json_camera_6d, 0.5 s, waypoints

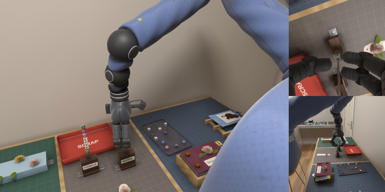R -76 163 759, 3 89 45, 5 45 -89, 16, tips 0 -20 159, 15 19 160, -15 18 160. Camera 609, -1 -89 -46
{"arm": {"position": [-0.076, 0.163, 0.759], "rotation": [0.998, -0.046, 0.035, 0.052, 0.450, -0.892], "gripper": 0.016, "thumb": [0.000, -0.020, 0.159], "index": [0.015, 0.019, 0.160], "middle": [-0.015, 0.018, 0.160]}}

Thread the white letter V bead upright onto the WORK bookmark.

{"arm": {"position": [-0.068, 0.055, 0.716], "rotation": [0.998, -0.046, 0.035, 0.052, 0.449, -0.892], "gripper": 0.016, "thumb": [0.000, -0.021, 0.159], "index": [0.015, 0.019, 0.160], "middle": [-0.015, 0.018, 0.160]}}
